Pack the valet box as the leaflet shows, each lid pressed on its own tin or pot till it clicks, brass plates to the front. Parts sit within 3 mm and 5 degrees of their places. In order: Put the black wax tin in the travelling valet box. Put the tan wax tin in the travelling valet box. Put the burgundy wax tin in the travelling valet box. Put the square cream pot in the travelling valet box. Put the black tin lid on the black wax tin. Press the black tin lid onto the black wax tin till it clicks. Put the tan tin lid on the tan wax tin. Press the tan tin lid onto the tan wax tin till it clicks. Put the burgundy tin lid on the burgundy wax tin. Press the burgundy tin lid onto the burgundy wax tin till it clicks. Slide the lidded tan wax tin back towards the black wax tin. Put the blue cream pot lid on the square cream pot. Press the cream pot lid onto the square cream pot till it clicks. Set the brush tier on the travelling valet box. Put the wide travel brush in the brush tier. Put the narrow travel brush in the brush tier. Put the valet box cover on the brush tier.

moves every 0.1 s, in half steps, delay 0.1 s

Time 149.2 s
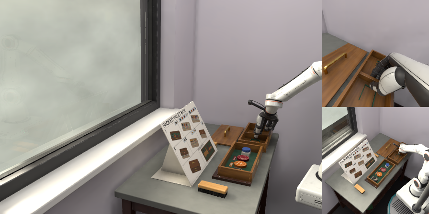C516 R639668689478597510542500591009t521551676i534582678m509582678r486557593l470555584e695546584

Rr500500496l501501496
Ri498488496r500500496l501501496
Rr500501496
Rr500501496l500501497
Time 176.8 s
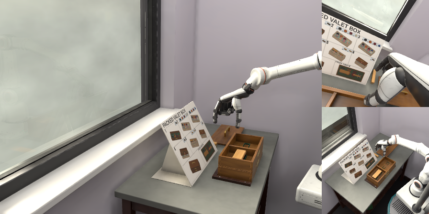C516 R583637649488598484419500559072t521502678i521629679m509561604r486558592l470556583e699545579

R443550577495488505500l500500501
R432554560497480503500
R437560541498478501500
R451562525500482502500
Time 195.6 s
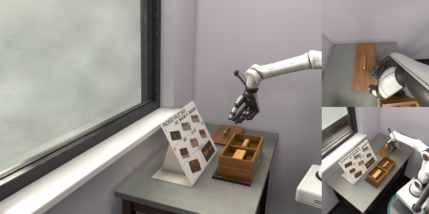C516 R601640677443582501569547555032t521540676i534593678m509593678r486557594l470556585e692546585

R499510539488536497500
R501510541488536497500
R501510541488536497500
R501510541488536497500
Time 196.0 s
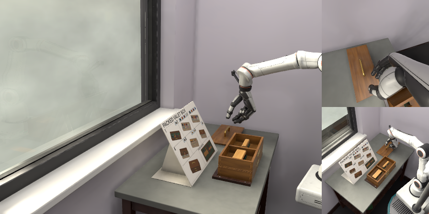C516 R601642687447584509582549529032t521540676i534593678m509593678r486557594l470556585e682548595

R499510539488532499500
R498506524492520500500
hold
hold
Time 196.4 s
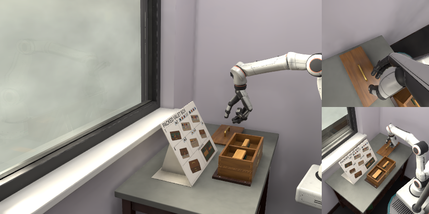C516 R600644693450586513587549509032t521540676i534593678m509593678r486557594l470556585e675552604

hold
R502504517496514501500
R502510535489530502500
R500516543485536501500
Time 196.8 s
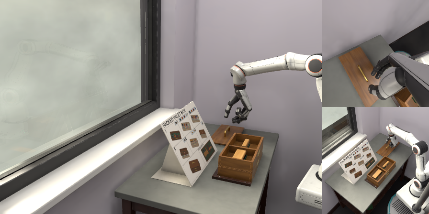C516 R601645696450586515587550502032t521540676i534593678m509593678r486557594l470556585e674553605

R500518543487536503500
R499520539489534504500
R501524537489530504500
R501526529493524504500
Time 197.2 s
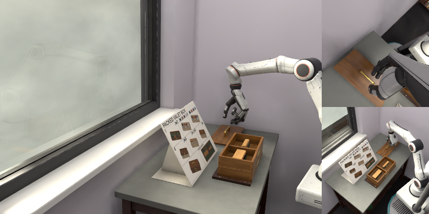C516 R600649705454587519583549474032t521540676i534593678m509593678r486557594l470556585e667560616

R502526519495516503500
R501516506
hold
R502498499501500502500
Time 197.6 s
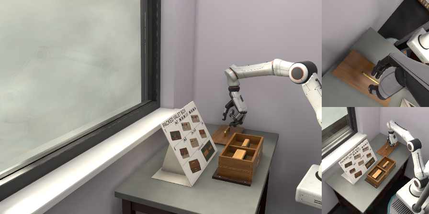C516 R600654708455587520579549464032t521540676i534593678m509593678r486557594l470556585e664564622

hold
hold
R501518496
R501538494
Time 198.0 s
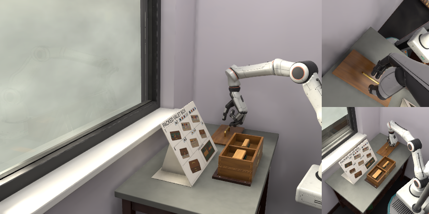C516 R601654709454586521579550464032t521540676i534593678m509593678r486557594l470556585e665564622

R501542494
R503532497500502498500
R503526497
R500524498500500500500
